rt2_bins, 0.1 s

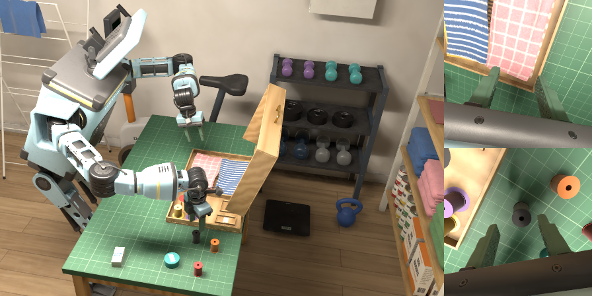R 605 -380 86, 0 2 -100, 71 -71 -1, 54. L 501 71 154, 25 1 -97, -97 0 -25, 50. Base. Camera 850 -1573 1280, -11 81 -57, 98 17 4

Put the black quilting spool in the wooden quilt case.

0 128 128 128 128 128 128 130 128 128 128 128 128 128 139 128 128 128
